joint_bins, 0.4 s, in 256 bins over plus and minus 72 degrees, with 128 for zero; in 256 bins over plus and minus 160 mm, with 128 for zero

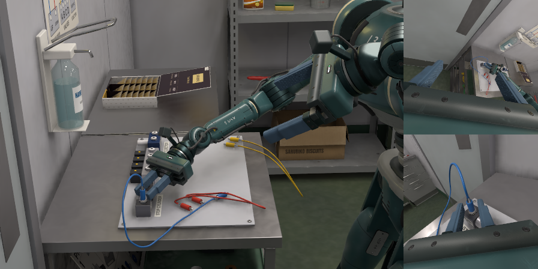R joints 44 23 -61 69 -89 13 -44, 633 -17 66, 64 70 -31, 74 -67 0, 28. L joints 3 72 50 106 -75 90 10, 393 444 447, 73 -44 -53, -28 -89 37, 110. Torso joints 467. Base. Camera 554 1345 795, -4 -92 -39, -100 6 -3

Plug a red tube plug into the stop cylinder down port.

129 140 124 144 107 129 161 66 128 128 128 128 128 128 128 255 128 128 128 128
